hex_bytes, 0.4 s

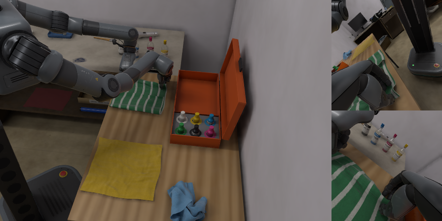R 22 1011 1305, 0 100 1, 12 -1 99, 16, tips 17 29 123, 25 63 125, 6 60 125, -13 40 67. L -171 1010 1348, 1 100 -1, 11 1 99, 18, tips 16 -27 124, 25 -63 125, 6 -60 125, -13 -40 67. Base. Camera 1027, 3 67 74, 100 -4 0

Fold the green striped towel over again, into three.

80E7BE7FE800800800F5480084C8017FA7B48018007B28028008008007F67C680A800800800F997FF7B58037EE84180280084F802800800800800800800
